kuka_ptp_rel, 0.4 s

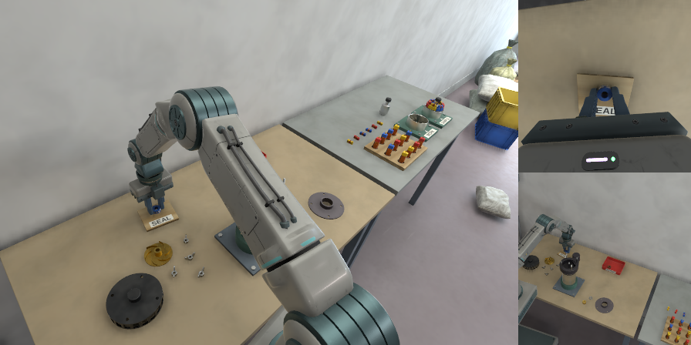R joints 14 65 7 72 -9 44 1, 675 -106 803, -1 1 -100, -10 -100 -1, 25. Torso joints 578. Base. Camera 65 210 1529, 45 -61 -65, -75 -66 10

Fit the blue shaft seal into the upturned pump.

PTP_REL {A1 0.28, A2 -1.94, A3 0.09, A4 1.36, A5 0.12, A6 0.57, A7 -0.17}
GRIP(0.0)
